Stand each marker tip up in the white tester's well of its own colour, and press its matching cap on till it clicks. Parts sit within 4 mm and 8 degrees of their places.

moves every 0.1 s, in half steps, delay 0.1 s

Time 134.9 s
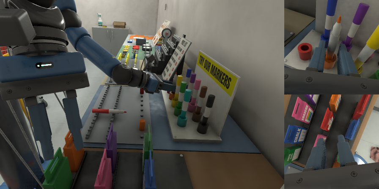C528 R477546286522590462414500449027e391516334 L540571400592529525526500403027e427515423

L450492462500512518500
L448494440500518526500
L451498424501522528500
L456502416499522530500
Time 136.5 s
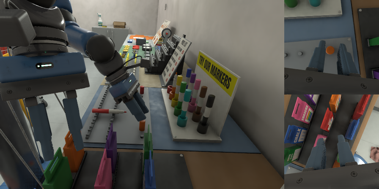C528 R477546286522590462414500449027e391516334 L507573348555582486475500403027e424514417

L500500500
hold
L502504500
L502510500
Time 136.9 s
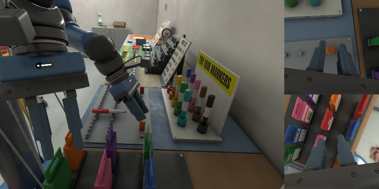C528 R477546286522590462414500449027e391516334 L507574348555582486475500403027e424514417

L502522500
L502534500500502498500
L502534500500502498473
L500526500
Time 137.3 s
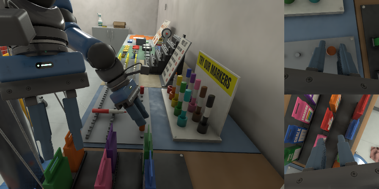C528 R477546286522590462414500449027e391516334 L507580348555582485474500403027e424514417

L500514500
L500506500
hold
hold
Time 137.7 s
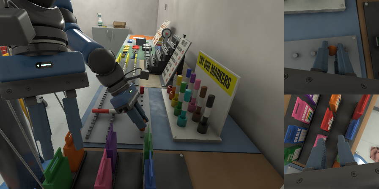C528 R477546286522590462414500449027e391516334 L507582348556582485474500403017e425514416

hold
L500492500500498500500
L500478504500496500500
L507458515500492500500
L517444531500488500500
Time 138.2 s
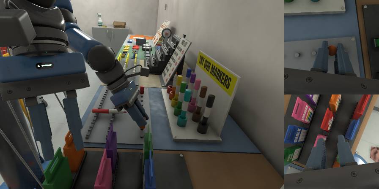C528 R477546286522590462414500449027e391516334 L508579349556582486476500403017e424514416

L529444552500486500500
L538448571500486500500
L545450578500486500500
L548452582502486500500
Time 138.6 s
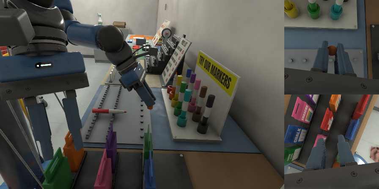C528 R477546286522590462414500449027e391516334 L515566361557582491486499401017e423515421

L548454584502484500500
L548452582500484500500
L548452582500486498500
L546454582502486498500
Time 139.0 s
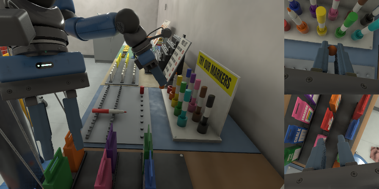C528 R477546286522590462414500449027e391516334 L525556380557582498497499400017e425515424

L543460580502486500500
L543466574500488500500
L531478555500490500500
L519488532
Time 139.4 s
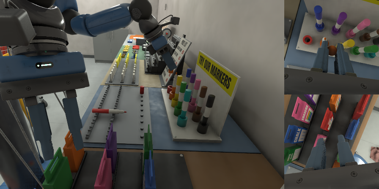C528 R477546286522590462414500449027e391516334 L535547397558582504507499400017e429515426

L507494513
L500498504500498500500
hold
hold
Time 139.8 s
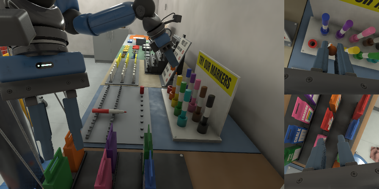C528 R477546286522590462414500449027e391516334 L536547400557582505509500400017e430514427

L512502499
L524506500502500500500
L522514500
L514522499
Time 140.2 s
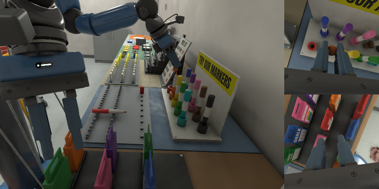C528 R477546286522590462414500449027e391516334 L540548400557582506509501400017e432514426

L506530499
L500534500
L498542500498500502500
L498544500498500504500
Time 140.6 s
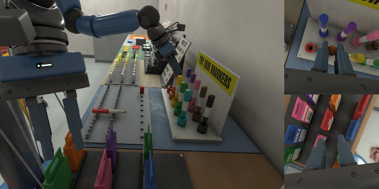C528 R477546286522590462414500449027e391516334 L541555400557582506509500400017e433513426

L496534500
L496538500501500506500
L498540502
hold
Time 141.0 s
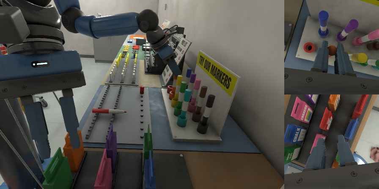C528 R476546286523590462414500449027e391515334 L541556399558581506509500400017e434513426

hold
hold
L498520502498500504510
L498504502500500502500
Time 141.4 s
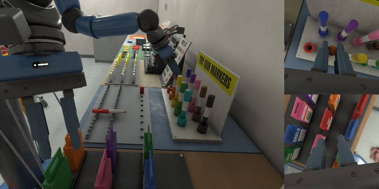C528 R476546286523590462414500449027e391515334 L541556400558581506509500400017e434513425

L500502502500500502500
L500500500
hold
hold
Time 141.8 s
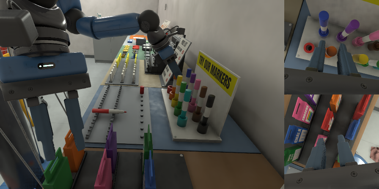C528 R477546286522590462414500449027e391516334 L541557400558582506509500400027e433514426

hold
hold
hold
hold
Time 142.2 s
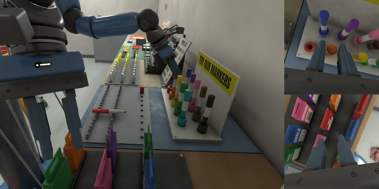C528 R477546286522590462414500449027e391516334 L540556400558582506509500400027e433514426

hold
hold
hold
hold
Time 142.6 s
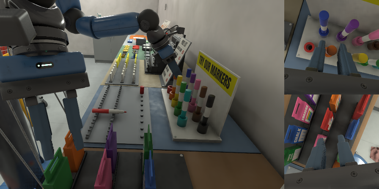C528 R477546286522590462414500449027e391516334 L541556400557582506509500400027e433514426

hold
hold
hold
L492490501500500502500
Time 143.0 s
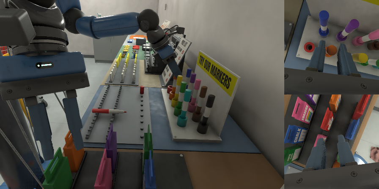C528 R477546286522590462414500449027e391516334 L541556400557582506509500400027e433514426

L482476500500502504500
L466458497499502508500
L451448492499502514500
L440462483500502520500
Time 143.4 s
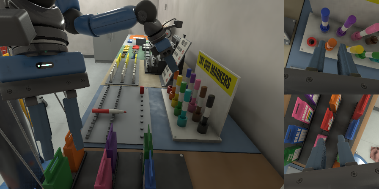C528 R477546286522590462414500449027e391516334 L535550399553584505508500400027e431514426

L431488472498502524500
L424522461499502528500
L417548453499502530500
L415558451499504532500
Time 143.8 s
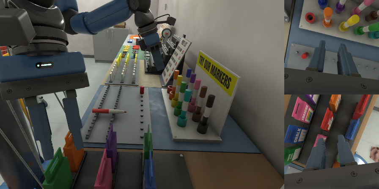C528 R477546286522590462414500449027e391516334 L519550392537593503507501400027e429514425

L415558451499504532500
L415556451499502530500
L413556450497502530500
L413556450497504532500
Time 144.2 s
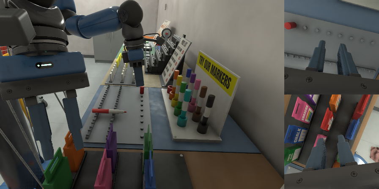C528 R477546286522590462414500449027e391516334 L500563381514599502504501400027e426515424

L415554451499504532500
L419548451499504528500
L426540456498502526500
L445526469498502520500
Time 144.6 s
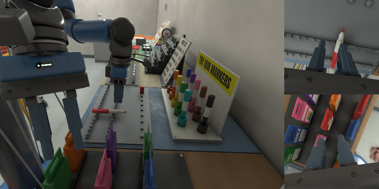C528 R477546286522590462414500449027e391516334 L482574371491600501501501400027e426515422

L466514479497502512500
L483506489499500506500
hold
hold
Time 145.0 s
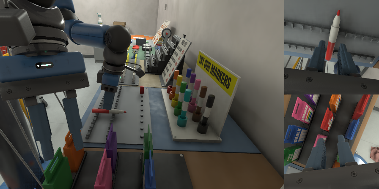C528 R477546286522590462414500449027e391516334 L475577367483599500501500400027e426514420

hold
hold
L498514500501500506500
L496530500499500514473
L498534500499500516500
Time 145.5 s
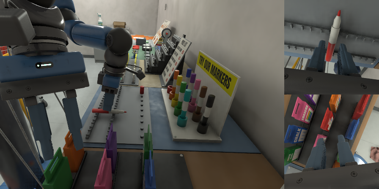C528 R477546286522590462414500449027e391516334 L475580367479598500501500400027e427514419

L500530500499500514500
L498518500499500508500
hold
L498506500
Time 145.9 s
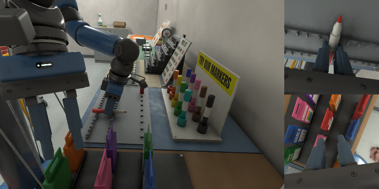C528 R477546286522590462414500449027e391515334 L475584367471596500501500400015e431512417

hold
hold
L504492502501500494500
L510476503503498486500
L523460510506494473500
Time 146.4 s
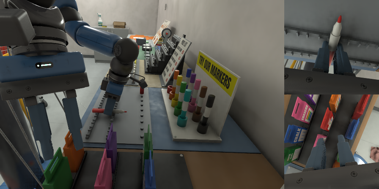C528 R477546286522590462414500449027e391516334 L475584367473596500501500400015e430513417

L534454521507494465500
L543458530507494463500
L550464538507494463500
L552468540507494463500
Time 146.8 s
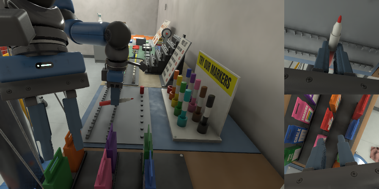C528 R477546286522590462414500449027e391516334 L482575371497600504506504400015e424515422

L552468540507494463500
L552466540507494463500
L552466540507492463500
L552468542507492463500
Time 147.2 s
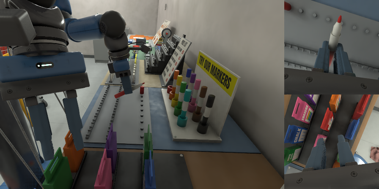C528 R477546286522590462414500449027e391516334 L494567380524597509512506401015e419516426

L552470542509494463500
L554480543509494463500
L556492545507494463500
L558498545507494463500
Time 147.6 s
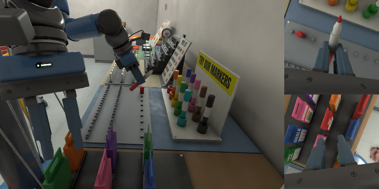C528 R477546286522590462414500449027e391516334 L506561389549586516519507402015e415517430

L558498545507494461500
L556498545507494461500
L556498545507494463500
L556498547507492463500
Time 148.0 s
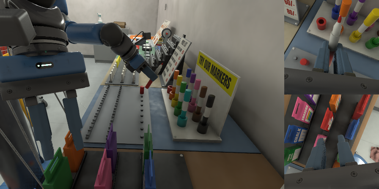C528 R477546286522590462414500449027e391516334 L519560399571567523525506403015e412517433

L556498547507492461500
L556500545507494461500
L554502541507494465500
L543504532505494471500
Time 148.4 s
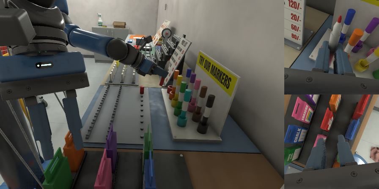C528 R477546286522590462414500449027e391516334 L531560410585543530532502405015e414517432

L530502523502496480500
L515502513501498490500
hold
hold
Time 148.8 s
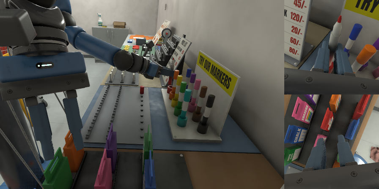C528 R477546286522590462414500449027e391516334 L538561415590529533534500406015e419517430

hold
L504502502
L508508501
L508516501
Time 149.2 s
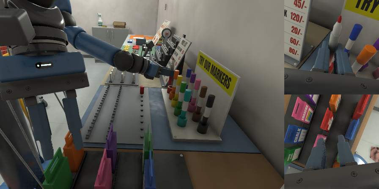C528 R477546286522590462414500449027e391516334 L539561415590529533535500406015e419517430

L508522499
L504532500
L500538500500500500512
L500536500
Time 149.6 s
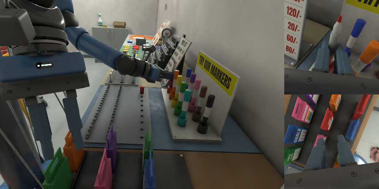C528 R477546286522590462414500449027e391516334 L540566415590529533535500406015e423516428

L500524500
L500512500
hold
hold
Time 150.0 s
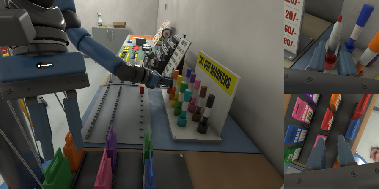C528 R477546286522590462414500449027e391516334 L540572415590529533535500406027e425515427

hold
hold
hold
hold
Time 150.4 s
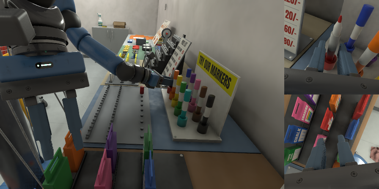C528 R477546286522590462414500449027e391516334 L540571415590529533535500406027e425515427

hold
hold
L490496497500502504500
L479494492499506510500
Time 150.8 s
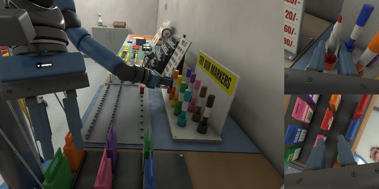C528 R477546286522590462414500449027e391516334 L540571415590529533535500406027e425515427

L463494489498510518500
L449492491496512524500
L443496493495514529500
L446500497495516531500
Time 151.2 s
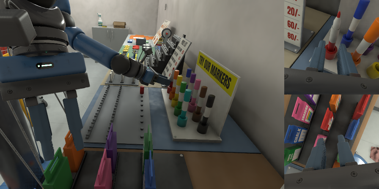C528 R477546286522590462414500449027e391516334 L533570413587541527528502404027e415517432

L446502501495516533500
L446504501493516533500
L448506501493518533500
L448508501495518533500
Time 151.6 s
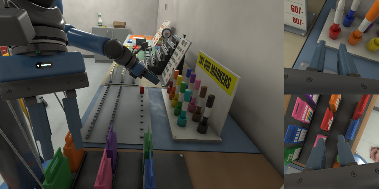C528 R477546286522590462414500449027e391516334 L520570413577562514516503401027e404517438

L450512500495516531500
L454516500495514529500
L468512499496510520500
L480506500499506512500
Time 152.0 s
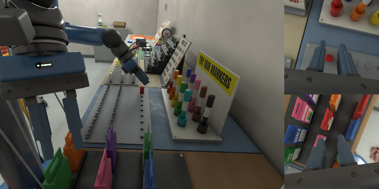C528 R477546286522590462414500449027e391516334 L509573413562578503503501400027e399517439

L490502501501504506500
hold
hold
L500508500
